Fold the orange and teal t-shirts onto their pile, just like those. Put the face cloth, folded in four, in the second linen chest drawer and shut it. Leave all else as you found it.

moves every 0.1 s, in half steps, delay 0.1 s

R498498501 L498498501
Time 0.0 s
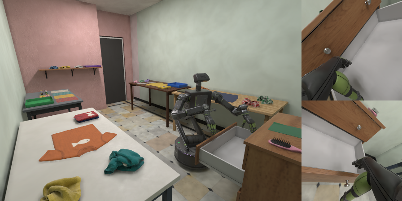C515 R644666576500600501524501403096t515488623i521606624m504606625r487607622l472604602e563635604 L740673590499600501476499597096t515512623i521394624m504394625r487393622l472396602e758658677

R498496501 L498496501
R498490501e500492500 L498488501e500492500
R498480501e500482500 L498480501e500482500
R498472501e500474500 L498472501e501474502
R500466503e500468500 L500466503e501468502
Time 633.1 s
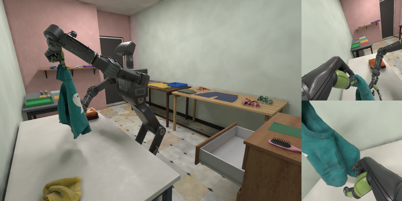C515 R373609493569532435432500427035t515511624i515580625m506544575r490541566l479539560e352575616 L372505472499591542580526446000t516462625i517450625m506455563r490457556l478458551e447509463

R515484494505508506500t500504500i500495500m500500499l500500499
R509488496504506505500t500501500i500499500
R504494499i500501500
hold
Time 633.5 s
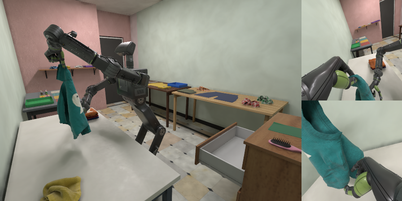C515 R375606492563537432427500432029t515515624i515576626m506544574r490541566l478539560e350572614 L372505472499591542580526446000t516462625i517450625m506455563r490457556l478458551e447509463

R501498502500500500500
hold
hold
hold
hold
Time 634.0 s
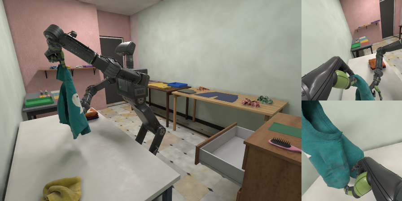C515 R375606491563537432427500432031t515515624i515579625m506544574r490541566l478539559e350572614 L372505472499591542580526446000t516462625i517450625m506455563r490457556l478458551e447509463

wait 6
R508500497
R515504489
R519508481
R519510479
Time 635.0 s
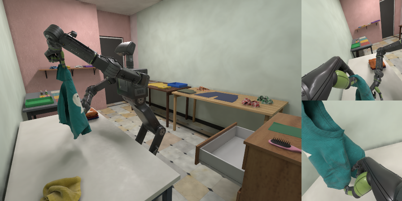C515 R377607490563537432427500432031t515515624i515579625m506544574r490541566l478539559e351573613 L372505472499591542580526446000t516462625i517450625m506455563r490457556l478458551e447509463

R522510479
R522510479
R520510480
R520508480e508508474
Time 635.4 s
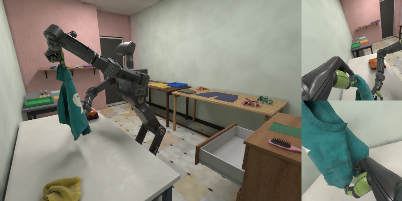C515 R381610485563537432427500432031t515515624i515579625m506544574r490541566l478539559e353577608 L372505472499591542580526446000t516462625i517450625m506455563r490457556l478458551e447509463

R518508484
R515506487
hold
R503498498500502500500
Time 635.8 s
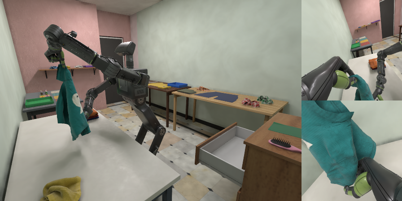C515 R385612481563537432427500432031t515515624i515579625m506544574r490541566l478539559e355579603 L372505472499591542580526446000t516462625i517450625m506455563r490457556l478458551e447509463

hold
hold
hold
hold
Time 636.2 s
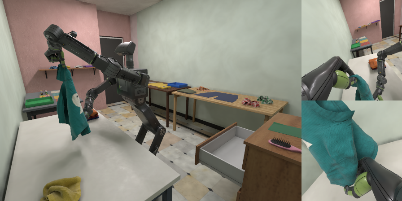C515 R385612481563537431426500433031t515515624i515579625m506544574r490541566l478539559e355579603 L372505472499591542580526446000t516462625i517450625m506455563r490457556l478458551e447509463

R500498503
hold
hold
R500498503
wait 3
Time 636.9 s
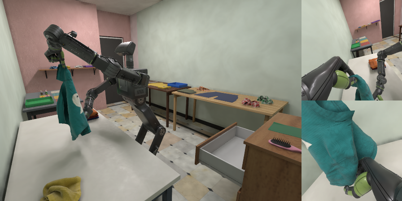C515 R384612481562537431426500433031t515515624i515579625m506544574r490541566l478539559e355579603 L372505472499591542580526446000t516462625i517450625m506455563r490457556l478458551e447509463

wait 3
R504500502t500505500i500495500
R507502500
R506504498i500495500
R506504498t500504500i500495500
R506504498500498500500i500495500
